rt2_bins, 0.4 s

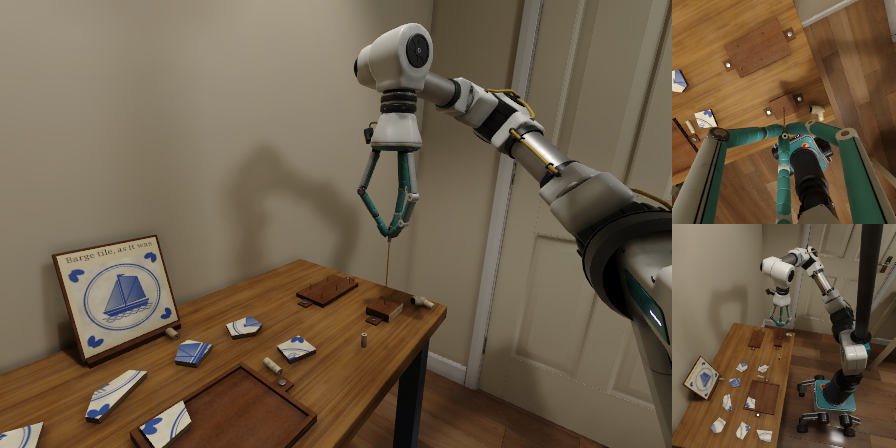R 472 -114 167, -1 0 -100, -87 -50 1, 2, tips 0 -7 199, 8 4 199, -6 3 199. Camera 281 399 313, 50 -83 -24, -85 -52 3

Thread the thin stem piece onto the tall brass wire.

0 128 128 123 128 128 128 255 128 128 128 128 128 128 128 128 128
